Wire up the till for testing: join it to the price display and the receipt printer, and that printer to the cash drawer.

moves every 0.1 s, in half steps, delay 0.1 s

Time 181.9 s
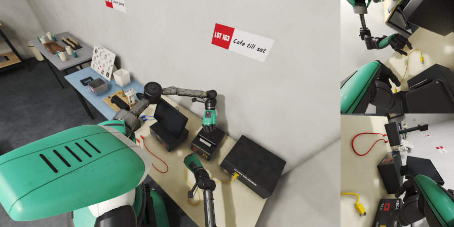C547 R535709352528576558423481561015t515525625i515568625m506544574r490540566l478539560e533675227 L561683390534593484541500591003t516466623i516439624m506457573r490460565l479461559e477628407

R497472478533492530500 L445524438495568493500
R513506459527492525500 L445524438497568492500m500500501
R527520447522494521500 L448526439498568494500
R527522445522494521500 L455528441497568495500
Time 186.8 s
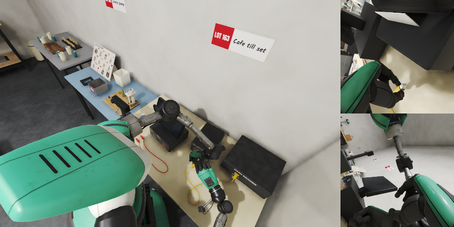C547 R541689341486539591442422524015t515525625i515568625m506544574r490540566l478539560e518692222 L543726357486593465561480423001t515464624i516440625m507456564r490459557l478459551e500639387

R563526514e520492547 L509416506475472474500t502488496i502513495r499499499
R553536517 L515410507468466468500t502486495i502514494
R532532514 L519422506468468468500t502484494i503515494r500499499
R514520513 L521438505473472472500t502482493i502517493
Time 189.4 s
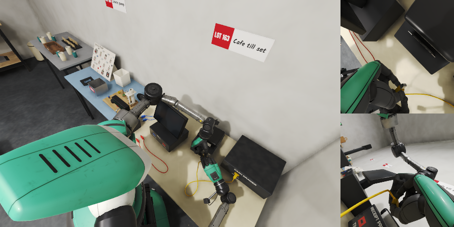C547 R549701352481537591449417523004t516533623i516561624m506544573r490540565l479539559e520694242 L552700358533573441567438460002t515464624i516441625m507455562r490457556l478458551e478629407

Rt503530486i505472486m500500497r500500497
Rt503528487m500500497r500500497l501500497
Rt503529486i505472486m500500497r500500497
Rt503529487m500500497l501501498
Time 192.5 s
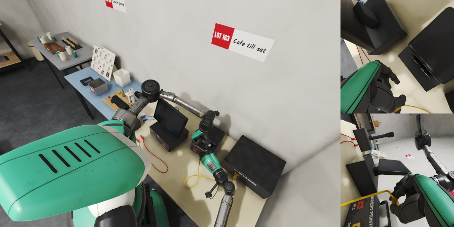C547 R550695356509562578425452546001t516535623i517559624m507545563r490543556l478542551e528685235 L553693373536584460569447450015t515474624i515432625m507456571r490459565l478461559e475625407

R500562522467510452500 L561502557548484491500m500500502
R500568517470508457500 L566510539540484492500m499500502
R499564513479506466500 L556520522529486492500
R498554508487506477500 L542526512518490495500
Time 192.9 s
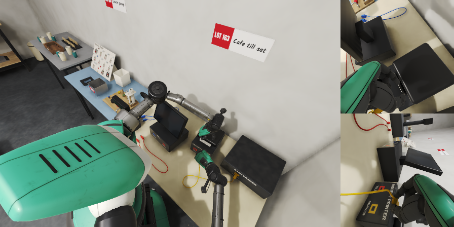C547 R552709359536570562419491558001t516535623i517559624m507545563r490543556l478542551e534676236 L565694386543590493572460443015t515474624i515432625m506457573r490459566l478461559e485621400

R498540504492504488500 L522530504509494496500m500500501
R497526502 L507530500
R497512499499500498500 L502528499
L501530497i499498501
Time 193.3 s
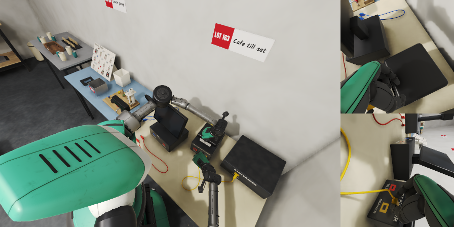C547 R552717360543570557420500560001t516535623i517559624m507545563r490543556l478542551e534676238 L569699387546589500574462444013t515474624i516436624m506457574r490459566l478461559e490624395

L502528496i499494502
L505524497i498490503
R506502501 Li497486504
Li497483505
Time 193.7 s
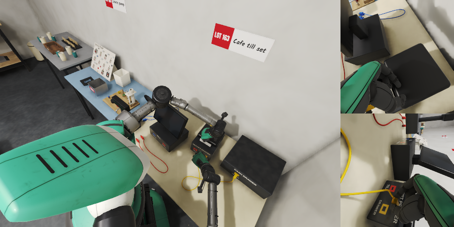C547 R551717360544569557420500560001t516535623i517559624m507545563r490543556l478542551e534676238 L569700388546589500574462444010t515474624i517443622m506457574r490459566l478461559e490624395

Li497481505
Li496479505
R507502503 Li496477504
R508504504 Li496475504
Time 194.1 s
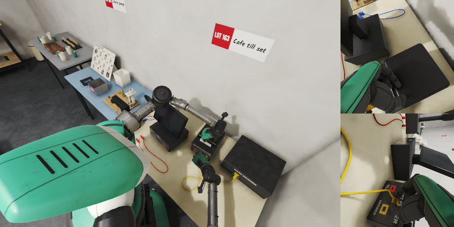C547 R551717360544569557420500560001t516535623i517559624m507545563r490543556l478542551e534676238 L569700387546589500574462444010t515474624i517442623m506457574r490459566l478461559e491624395

R507504503 Li496473504
Li496471504
Li496470503
Li496469503
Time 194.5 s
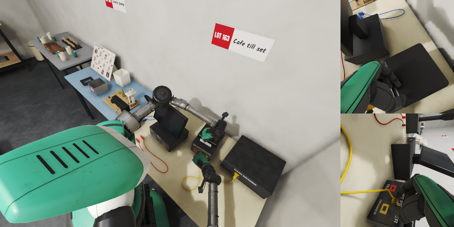C547 R552717360544569557420500560001t516535623i517559624m507545563r490543556l478542551e534676238 L570699387546589500573462444010t515474624i516441624m506457574r490459566l478461559e491624395

R504504502 L500528500i496469502
R507510503 L500530500i495468502
R508518504501498502500 L500532500i495466501
R509530503502496503500 L500534500i495465501
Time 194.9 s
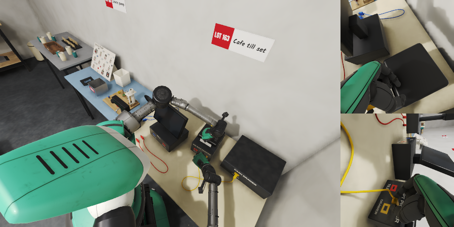C547 R552718360543569558420500560001t516535623i517559624m507545563r490543556l478542551e533677238 L570699387547589500573462444011t515474624i516440624m506457574r490459566l478461559e491624395

R512540504502494503500t506529487 L500536500i495464501
R513540505502494503500 L500536500i495463501
R512532506 Li495462501
R510522508
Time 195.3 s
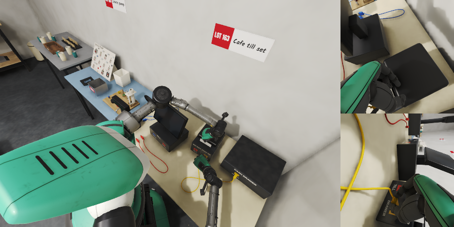C547 R554725360539569561418497557001t518535623i517559624m507545563r490543556l478542551e531681240 L570700387547588501573462444011t515474624i516440623m506456574r490459566l478461559e491624395

R507512507 Li495461501
R508506504500500500500 Li495460501
R505504504t502529486
hold
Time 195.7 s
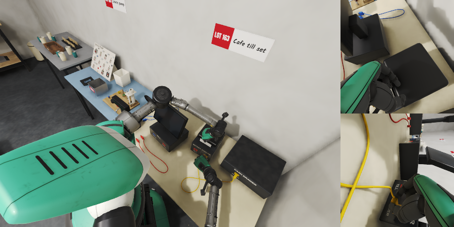C547 R554727361539569561418497556001t519535623i517559624m507545563r490543556l478542551e530682242 L570699387547588501573462444011t515474624i516439623m506456574r490459566l478461559e491624395

hold
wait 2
R505504504t501529486
R506504505
hold
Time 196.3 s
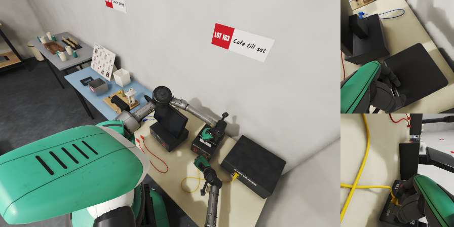C547 R554727361539569561417497556001t519536623i517559624m507545563r490543556l478542551e530682242 L570699387547588501573462444011t515474624i516439623m506456574r490459566l478461559e491624395

hold
hold
R502502503497496495500
R502502503495492489500 Li496461501
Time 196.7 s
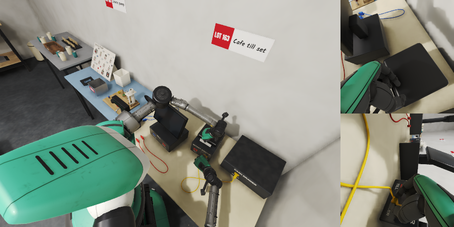C547 R554727361539569561417497556001t519536623i517559624m507545563r490543556l478542551e530682242 L570699387547589501573462444012t515474624i516439623m506456574r490459566l478461559e491624395

R503502505495492486500t501528486e511484502
R503502505494492487500
hold
Li495461501
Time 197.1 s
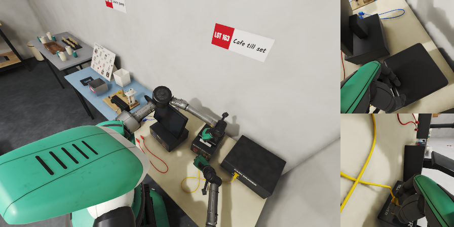C547 R555727361542567561414508551001t518536623i517559624m507545563r490543556l478542551e532679243 L570699387547589501573462444012t515474624i516438623m506456574r490459566l478461559e491624395

R504504502500500500500
hold
Rt501529487i505471485
R505504504
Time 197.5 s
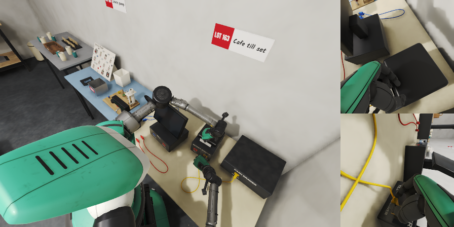C547 R554727361543567561414508551001t518536623i517559624m507545563r490543556l478542551e532679243 L570699387547589501573462444012t515474624i516438623m506456574r490459566l478461559e491624395

R506504505
R507504510499500503500t501530486
R509504513
R511504512
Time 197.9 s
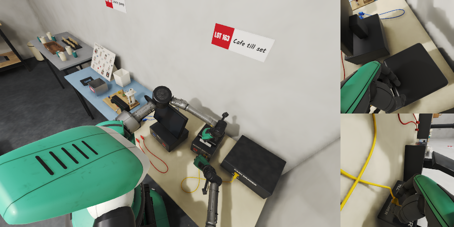C547 R555727362542567561414507551001t517535623i516559624m507545563r490543556l478542551e532679244 L570699387547589501573462444012t515474624i516438623m506456574r490459566l478461559e491624395

R511502509500500500500
R507502507
hold
hold
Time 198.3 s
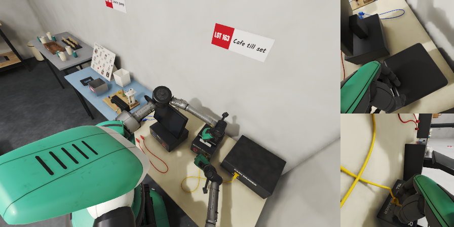C547 R556727363542567561414507551001t516535623i516559624m507545563r490543556l478542551e532679245 L570699387547588501573462444012t515474624i516438623m506456574r490459566l478461559e491624395

R507504507501500502500 L498538501
R510504510503500505500 L496538498
R513502515 L497538495
R515500519 L497538495i494462500
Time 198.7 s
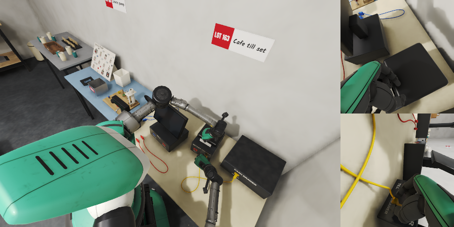C547 R556728364540567562414505551001t516535623i516559624m507545563r490543556l478542551e531680246 L570699387547588501573462443012t515474624i517438623m506456574r490459566l478461559e491624395

R518500519
R522500521 L495538496i493462500
L495538496
Rt502530485 Li492463500
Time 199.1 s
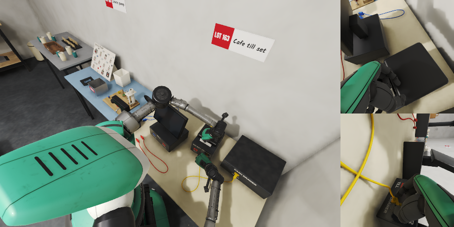C547 R557727365540567562414504550001t518536623i516559624m507545563r490543556l478542551e531680248 L569699386547588501573462443012t515474624i517437623m506457574r490459566l478461559e491624395

hold
Li492463500
Li492463500
hold
Rt500528487i505472486 Li492463500
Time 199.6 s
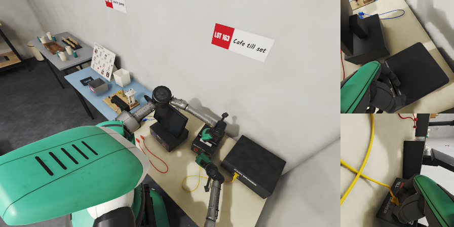C547 R558727366540567562414505551001t519536623i516559624m507545563r490543556l478542551e531680249 L569699386547588501573462443012t515474624i516437623m506457574r490459566l478461559e491624395

R508502509t500526488i505474487
R506502505t500519492i503481492
Rt500507498i501493498
Rt501500500i500501500
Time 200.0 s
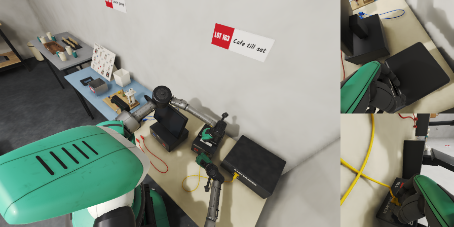C547 R558727366541567562414505551001t518536623i516559624m507545563r490543556l478542551e531680249 L569699386547588501573462443012t515474624i516437623m506457574r490459566l478461559e491624395

R505502507t500499500i500501500
Rt500499500i500502500
Rt499499500i500502500
R502504503 Li493462500
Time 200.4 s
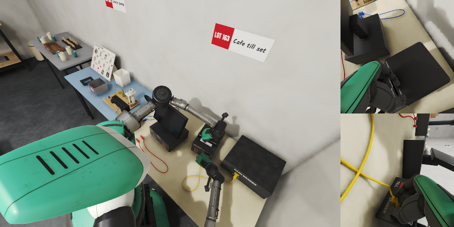C547 R558727366541567563414505551005t519533623i516561624m507545563r490543556l478542551e531680249 L569699386547588501573462443012t515474624i516438623m506457574r490459566l478461559e491624395

R500504500499502503500t499499499
R495504496499506506500i500499500
R489504491499508506500t500500499
R486504487499510506500t497496501i499501501m500499512r500497510l501497509 Li494462500
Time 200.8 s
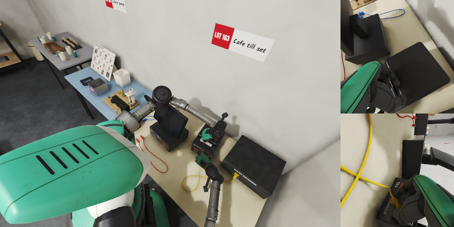C547 R557727365541568561416503553007t518531623i516562624m507545563r490543556l478542551e531680248 L569699386547588501573462443012t515474624i516437623m506457574r490459566l478461559e491624395

R489504491500508507500t497500501i499501500 Li494463501
R492504496500506507500t498508499i501493498m500499507r500499507l501498506 Li494463501
R499504498t501519495i503482494m500500498r500501498l500501499
Rt502523492i504479492m500500497r500500497l501500497
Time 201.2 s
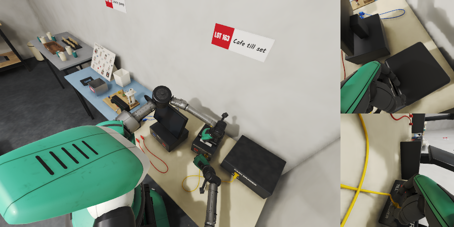C547 R554727362542569559419500558003t516533623i516559624m507543573r490540565l479539559e531681243 L569699386547588501573462443012t515474624i516437623m506457574r490459566l478461559e491624395

Rt502519492i503484493m500500497r500500497l501501497 Li495463501
Rt499496501i498506502m499500504r500500504l500499503
Rt500505499i499497499m500500502r500500502l500500502
Rt501515495i501488495m500500499r500501499l500500499
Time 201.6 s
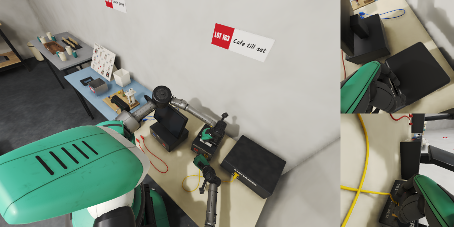C547 R554727362542569559419500558000t516536623i517556623m506543572r490540564l479539557e531681243 L569699386546589501573462443012t515474624i516437623m506457574r490459566l478461559e491624395

Rt502521492i503481492r500500497
Rm500500497r500500497
Rm500500497r500500497l501501498
Rt502520492m500500497l501501498
Ri503482492m500500497r500501497l500501498
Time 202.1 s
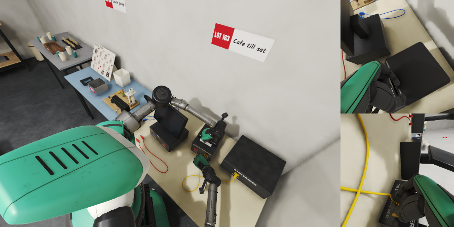C547 R554727362542569559419500558000t516538623i517554623m507543569r490540561l479540555e531681243 L569699386546589501573462444013t515474624i516437623m506457574r490459566l478461559e491624395

Rt502521492m500500497r500501497l500500498 Li495463501
Rm500500497l500500498
R508502509i504481491m500501498r500501498l500501498
R514500513t503522491m500501498
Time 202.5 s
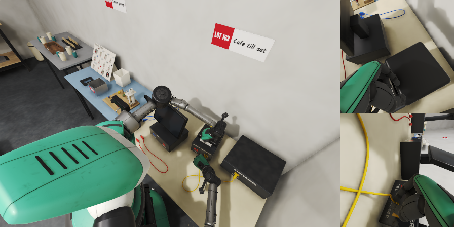C547 R554727362542569559419500558000t515538623i516554624m507544565r490541558l479541553e531681243 L569699386546589501573462443013t515474624i516437623m506457574r490459566l478461559e491624395

R516498516r499501499 Li495464501
R518498519m500501499r499501499
R519500521
R519500521
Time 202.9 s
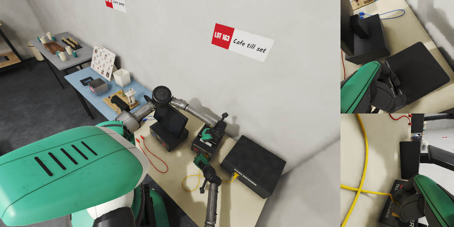C547 R554727363541570559418500558000t516538623i516554624m507545563r490542556l478542551e531680244 L569699386547588501573462443013t515474624i516436624m506457574r490459566l478461559e491624395

R516500520t502522491 Li494465500
R518498522
R519498524 Li493465500
R519498524
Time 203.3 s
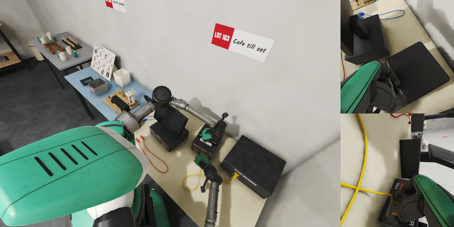C547 R556727364541570558418500558000t516538623i517554623m507545563r490543556l478542551e531680246 L569699386547588502573462443013t515474624i517436624m506457574r490459566l478461559e491624395

R519498524 Li492466500
R519498524
Li491466500
hold
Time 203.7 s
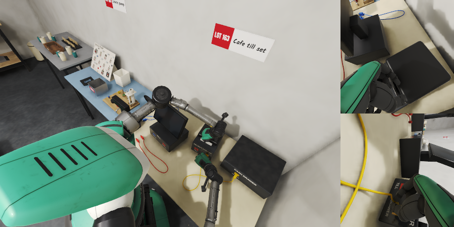C547 R556727364541570558418500558000t517538623i517554623m507545563r490543556l478542551e531680247 L569699386547588502573462443013t515474624i516435624m506457574r490459566l478461559e491624395

hold
R514498520
hold
hold
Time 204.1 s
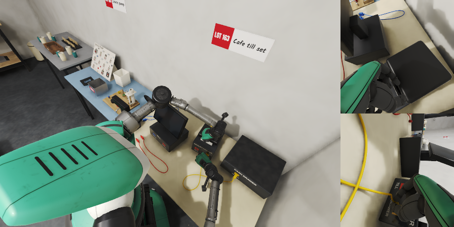C547 R557727365541570558418500558000t517538623i517554623m507545563r490543556l478542551e531680248 L569699387547588502573462443013t515474624i516436624m506457574r490459566l478461559e491624395

hold
Li492467500
hold
R505498511t501518492i503485493m500499501r500500501l500500501 L499540498
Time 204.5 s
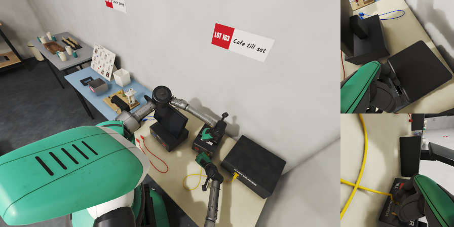C547 R558727365541570558418500558000t517538623i517554623m507545563r490543556l478542551e531680248 L569699387547588502573462443013t515474624i515436623m506457574r490459566l478461559e491624395

R499498503t500505497i501497498m500501503r500499502l500500503 L502540499
R494500499t499492500i499510501m500499509r500498506l501498506 L504540502
Rt498488501i498514502m499499510r500498509l501498507 L505540504
Rt499488501i498515502 L505538507
